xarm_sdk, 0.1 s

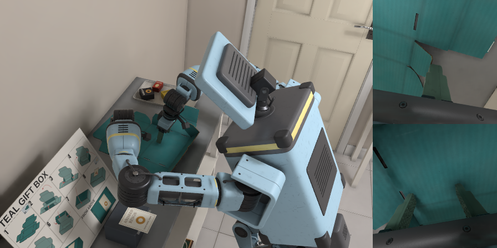R 524 -52 876, 23 1 -97, -3 100 0, 69. L 572 159 913, 9 -13 -99, -8 99 -14, 0. Base. Camera -81 1048 1975, 32 -70 -63, -89 -45 5
right.set_servo_cartesian([524.1, -52.0, 876.4, -180.0, 13.1, -178.4])
right.set_gripper_position(536)
left.set_servo_cartesian([572.3, 159.0, 912.8, -172.1, 4.7, -174.7])
left.set_gripper_position(0)
base.move(0.0, 0.0, 0.0)

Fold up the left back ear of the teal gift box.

right.set_servo_cartesian([524.3, -51.9, 858.6, -179.9, 12.3, -178.3])
right.set_gripper_position(537)
left.set_servo_cartesian([574.5, 128.1, 922.9, -168.4, 5.1, -174.4])
base.move(-0.1, 0.0, 0.0)
